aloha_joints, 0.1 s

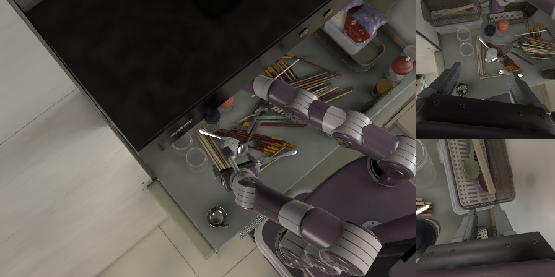R joints -19 87 -2 24 28 40 86, 709 106 114, 42 46 -79, 88 0 47, 34. L joints 15 -16 0 143 40 31 113, 354 194 351, 51 -20 -83, -36 -93 1, 94. Torso joints 736. Base. Camera 131 399 1579, 26 -16 -95, -63 -77 -4
[0.270, -0.273, -0.004, 2.496, 0.695, 0.543, 1.974, 1.00, -0.333, 1.520, -0.032, 0.414, 0.484, 0.692, 1.493, 0.36, 0.736, 0.000, 0.000, 0.000]

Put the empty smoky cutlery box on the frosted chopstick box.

[0.269, -0.274, -0.004, 2.497, 0.695, 0.543, 1.974, 1.00, -0.311, 1.408, 0.070, 0.481, 0.550, 0.650, 1.413, 0.36, 0.736, 0.000, 0.000, 0.000]
